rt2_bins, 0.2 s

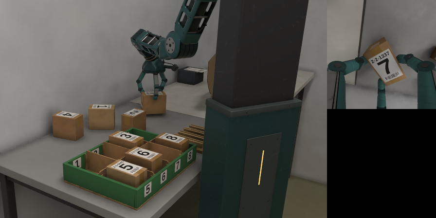R 522 -23 891, 0 0 -100, -28 96 0, 67, tips 0 -40 152, 40 23 152, -34 20 152. Base. Camera -821 644 1333, 83 -45 -32, -46 -89 4

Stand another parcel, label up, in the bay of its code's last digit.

0 121 131 157 128 129 134 165 128 128 128 128 128 128 128 128 128 128 128 128
